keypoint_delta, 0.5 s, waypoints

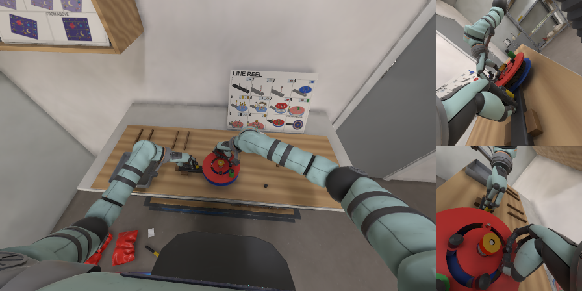R 14 596 394, -4 100 -3, -80 -1 61, 1, tips 15 29 89, 20 48 90, 6 37 59. L -126 618 360, 28 96 6, -94 29 -17, 0, tips 12 -40 102, 18 -43 106, 3 -42 104. Base. Camera 658, 0 79 61, 100 0 0

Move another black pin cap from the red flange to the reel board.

R501490491493500520501498514t502506498i497492497m500500495 L501515501499500496499501496t501496499i499508497m500504499 B500500500
